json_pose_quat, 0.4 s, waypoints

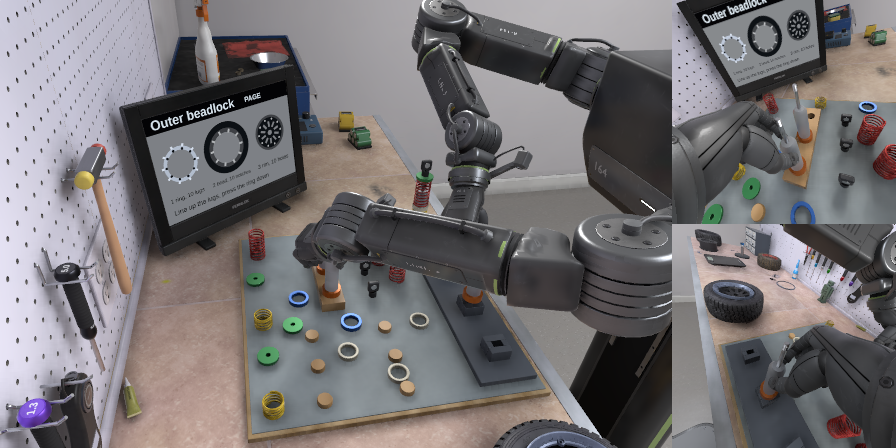R 376 34 125, -28 32 -90, 76 65 0, 9, tips 14 24 105, 14 53 106, 6 38 52, -9 36 47, -18 35 43. L 599 -28 104, -32 -28 -91, -65 76 0, 9, tips 13 -24 104, 13 -54 105, 6 -38 52, -9 -36 47, -18 -35 43. Base. Camera 717 581 601, -16 -81 -57, -98 18 3
{"right": {"position": [0.376, 0.034, 0.125], "rotation": [0.199, -0.407, -0.887, -0.092], "gripper": 0.009, "thumb": [0.014, 0.024, 0.105], "index": [0.014, 0.053, 0.106], "middle": [0.006, 0.038, 0.052], "ring": [-0.009, 0.036, 0.047], "little": [-0.018, 0.035, 0.043]}, "left": {"position": [0.599, -0.028, 0.104], "rotation": [0.204, 0.339, -0.915, 0.075], "gripper": 0.009, "thumb": [0.013, -0.024, 0.104], "index": [0.013, -0.054, 0.105], "middle": [0.006, -0.038, 0.052], "ring": [-0.009, -0.036, 0.047], "little": [-0.018, -0.035, 0.043]}, "base": [0.000, 0.000, 0.000]}

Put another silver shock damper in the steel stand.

{"right": {"position": [0.377, 0.034, 0.119], "gripper": 0.000, "thumb": [0.015, 0.039, 0.101], "index": [0.016, 0.037, 0.100]}, "left": {"gripper": 0.000, "thumb": [0.014, -0.037, 0.101], "index": [0.015, -0.042, 0.101], "ring": [-0.009, -0.036, 0.046]}}
